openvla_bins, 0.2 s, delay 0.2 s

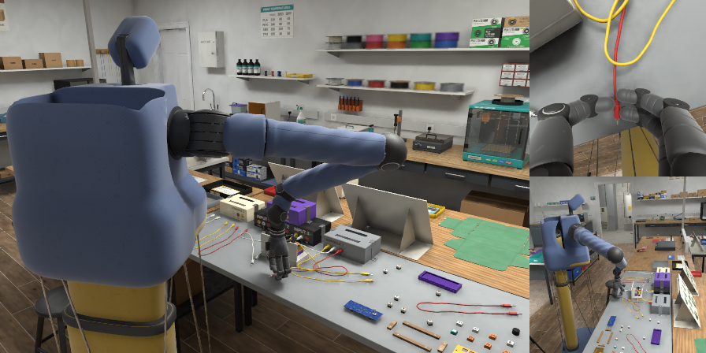R 51 393 1652, 1 95 30, 39 27 -88, 4, tips 0 -16 158, 15 7 160, -15 14 160. Base. Camera 890, -1 -95 -30

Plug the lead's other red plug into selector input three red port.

133 99 127 128 128 128 0 128 128 128 128 128 128 128 128 128 128 128 128
